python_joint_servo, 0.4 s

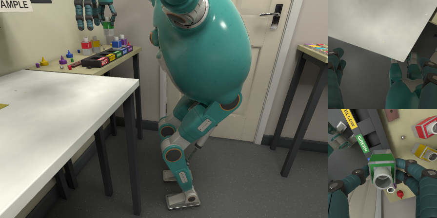R joints 130 101 -80 123 -67 97 -92, 398 -313 980, 0 -2 -100, 80 -60 1, 38, tips 0 -27 145, 12 27 146, -12 27 147. L joints 140 94 -79 129 -57 98 -22, 358 240 1015, 0 0 -100, 0 -100 0, 126, tips 0 75 145, 12 -74 147, -12 -74 147. Torso joints 364. Base. Camera 210 879 1056, -9 -88 -46, -100 10 1
right.servo_j([2.272, 1.768, -1.399, 2.149, -1.162, 1.694, -1.599])
right.gripper.move(0.038)
right.move_thumb(0.000, -0.027, 0.145)
right.move_index(0.012, 0.027, 0.146)
right.move_middle(-0.012, 0.027, 0.147)
left.servo_j([2.451, 1.640, -1.380, 2.254, -0.997, 1.706, -0.387])
left.gripper.move(0.126)
left.move_thumb(0.000, 0.075, 0.145)
left.move_index(0.012, -0.074, 0.147)
left.move_middle(-0.012, -0.074, 0.147)
torso.move(0.364)
base.move(0.000, 0.000, 0.000)

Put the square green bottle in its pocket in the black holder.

right.servo_j([2.160, 1.670, -1.406, 2.259, -1.247, 1.545, -1.763])
right.gripper.move(0.023)
right.move_thumb(0.000, -0.017, 0.143)
right.move_index(0.012, 0.019, 0.145)
right.move_middle(-0.012, 0.019, 0.145)
